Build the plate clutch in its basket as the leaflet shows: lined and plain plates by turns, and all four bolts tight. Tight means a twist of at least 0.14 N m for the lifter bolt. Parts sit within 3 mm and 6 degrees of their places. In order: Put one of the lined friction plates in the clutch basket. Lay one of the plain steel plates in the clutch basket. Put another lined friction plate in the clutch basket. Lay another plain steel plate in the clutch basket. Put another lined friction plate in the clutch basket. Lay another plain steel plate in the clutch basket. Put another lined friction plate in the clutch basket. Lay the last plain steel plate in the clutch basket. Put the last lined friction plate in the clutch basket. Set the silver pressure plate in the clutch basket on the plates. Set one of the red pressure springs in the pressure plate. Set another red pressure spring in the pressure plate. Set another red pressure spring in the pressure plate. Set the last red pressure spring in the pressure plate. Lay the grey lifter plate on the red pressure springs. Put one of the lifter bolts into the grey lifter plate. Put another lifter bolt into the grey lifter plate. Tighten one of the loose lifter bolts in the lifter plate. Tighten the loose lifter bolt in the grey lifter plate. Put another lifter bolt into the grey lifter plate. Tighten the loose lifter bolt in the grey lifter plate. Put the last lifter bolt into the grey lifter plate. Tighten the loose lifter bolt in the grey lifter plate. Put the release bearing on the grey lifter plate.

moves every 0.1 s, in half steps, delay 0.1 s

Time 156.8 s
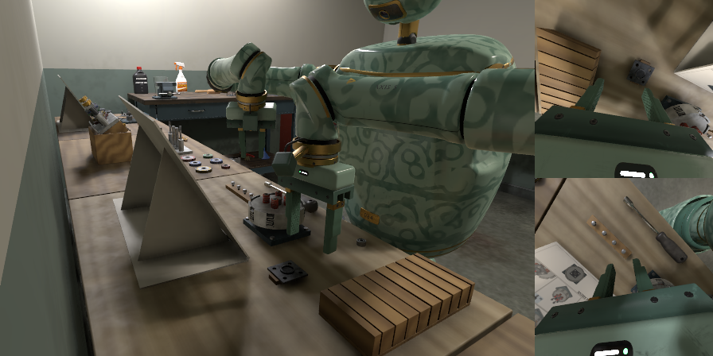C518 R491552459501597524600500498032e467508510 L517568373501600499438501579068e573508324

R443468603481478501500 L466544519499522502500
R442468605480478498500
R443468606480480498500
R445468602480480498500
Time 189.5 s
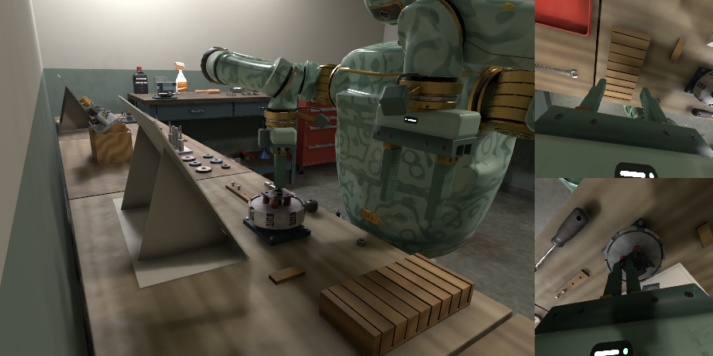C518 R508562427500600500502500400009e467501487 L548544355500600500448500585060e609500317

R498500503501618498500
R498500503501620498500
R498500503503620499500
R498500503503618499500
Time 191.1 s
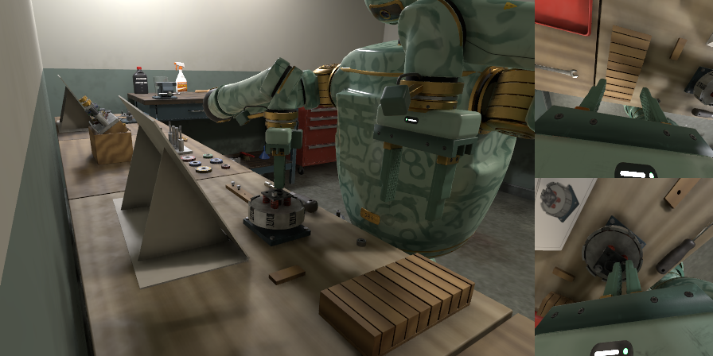C518 R508562427501600499524501597009e468526485 L548544355500600500448500585060e609500317

R495498504503612499500e497490501
R495498504502572501500
R495498504502528501500
hold
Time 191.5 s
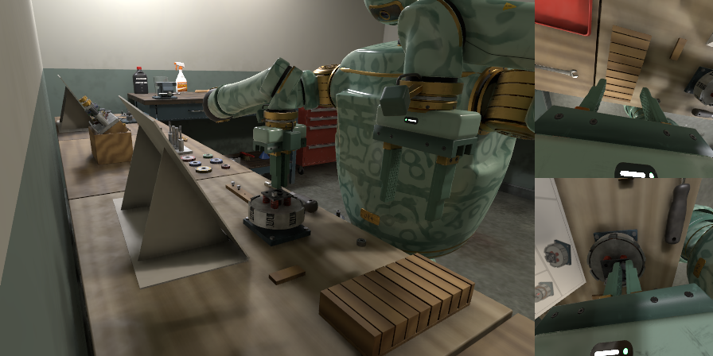C518 R508562427501600499576500565009e468526485 L548544355500600500448500585060e609500317

hold
R499500502500500500500
hold
hold
hold
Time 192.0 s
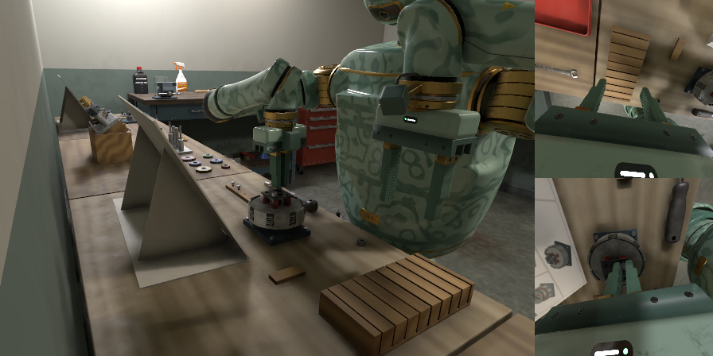C518 R508562427501600499577500564009e468526485 L548544355500600500448500586060e609500317

R500500500
hold
hold
hold
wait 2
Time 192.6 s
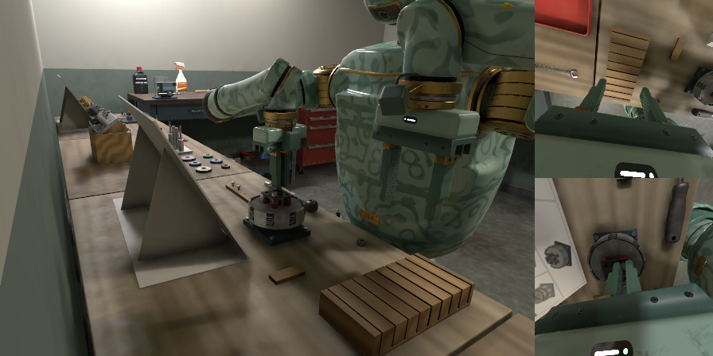C518 R508562427501600499577500564009e468526485 L548544355500600500448500586060e609500317

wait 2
R499500502502496501510
R498498503501486503508
R498498503501460503500
R498498503499430502500
R499498502500404500500
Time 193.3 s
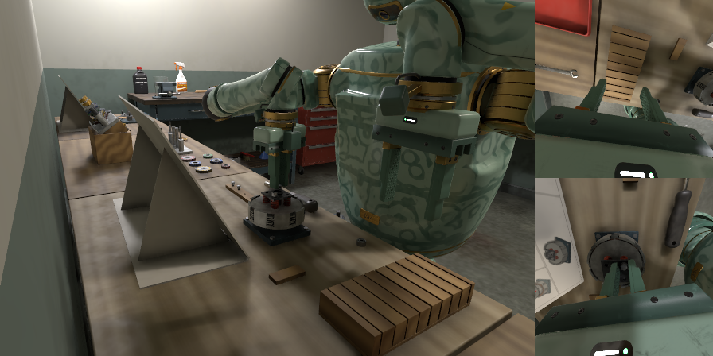C518 R507562427500600500567500574017e467524485 L548544355500600500448500585060e609500317

R502500501500388500500
R502500501499380502500
R500498500497378501500
R500498500499378502500
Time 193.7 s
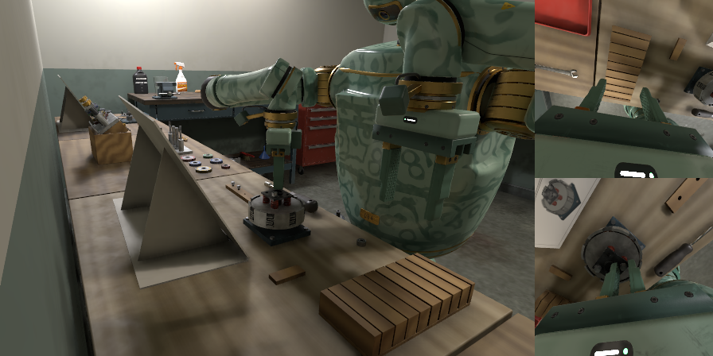C518 R507562427500600500497500600017e467517486 L548544355500600500448500585060e609500317

R500498500499378502500
R502498501499378502500
R502498501500376500500
R502498501500378500500
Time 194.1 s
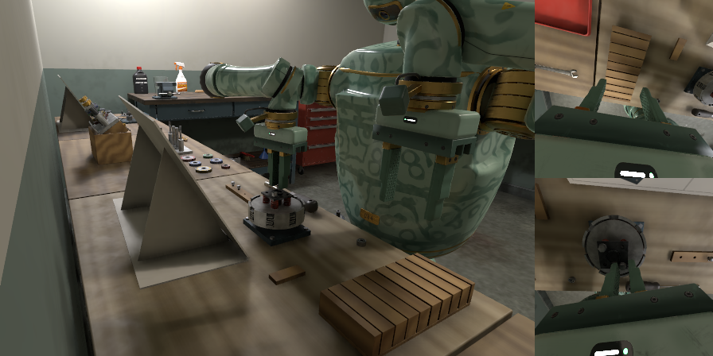C518 R507562427500600500420499561017e466509487 L548544355500600500448500585060e609500317

R500498500497378501500
R500500500497378501500e502478504
R500500500499378502500
R502498501499378502500
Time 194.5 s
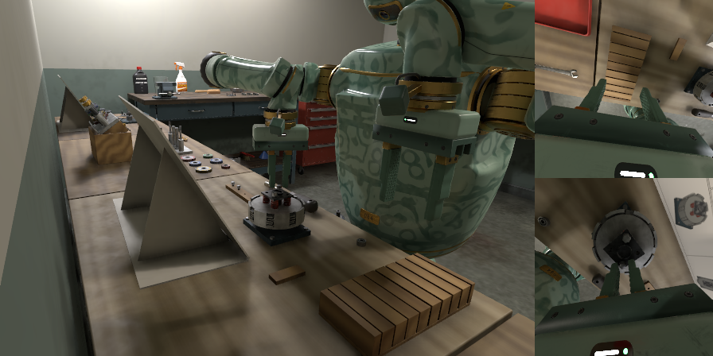C518 R507562427500600500403500476017e467503487 L548544355500600500448500586060e609500317

R502498501499378502500
R502498501500378500500
R500498500500376500500
R500498500499378502500
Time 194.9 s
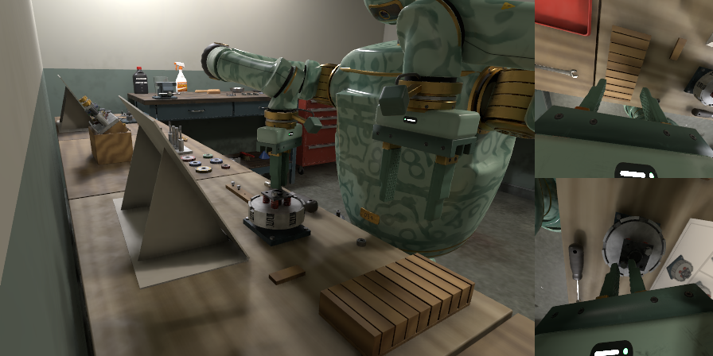C518 R507562427500600500457500410017e468497487 L548544355500600500448500585060e609500318

R500500500499378502500
R502500501499378502500
R502498501499378502500
R502498501499378502500
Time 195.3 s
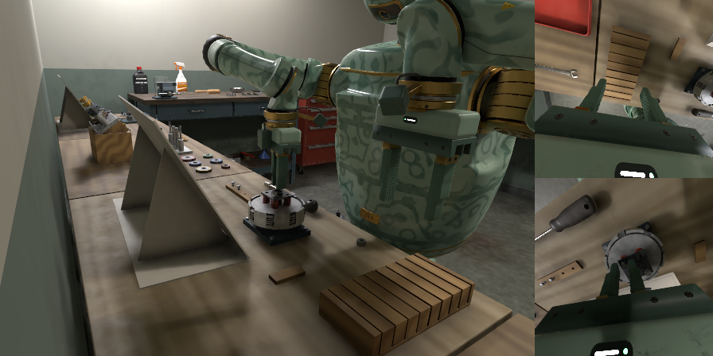C518 R507562427500600500543500410017e469492487 L548544355500600500448500586060e609500318

R500498500499386502500
R500500500500428500500
R500500500500472500500
hold
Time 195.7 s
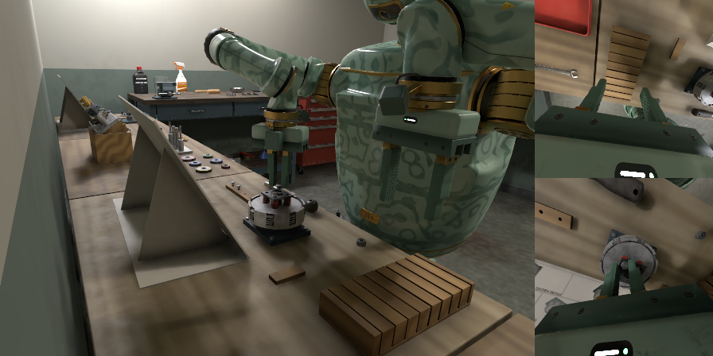C518 R507562427500600499593500463017e470489487 L548544355500600500448500585060e609500317

hold
R502498501500506500483
R502498501500516500500
R499498502502542501500
